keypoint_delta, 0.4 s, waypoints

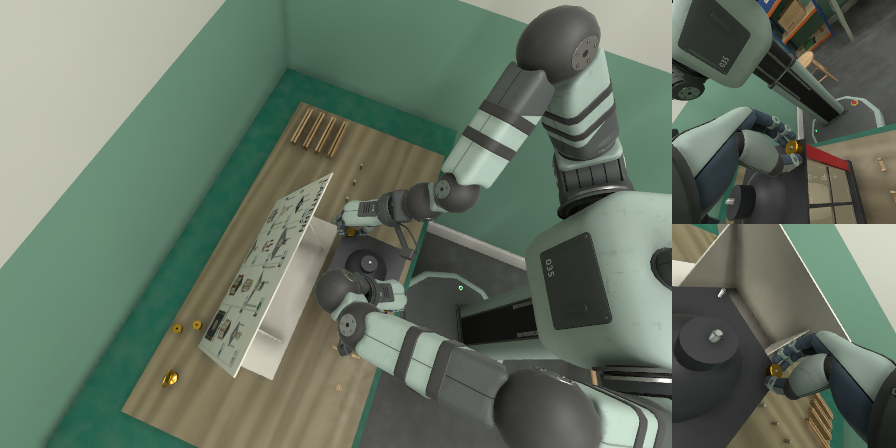R 91 687 269, -7 100 1, -98 -7 18, 18, tips 14 23 105, 21 53 106, 6 53 106, -8 36 47. L 157 687 106, 8 100 1, -99 8 -15, 18, tips 11 -23 105, 20 -53 106, 4 -53 105, -8 -36 46. Base. Camera 880, 8 92 38, 100 -8 0

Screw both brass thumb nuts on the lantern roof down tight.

R499499505507501519501500458t500496500i500504500m500506499r500500500 L504499495498500480484499541t501504500i500495500m500494500r500501504 B500500500
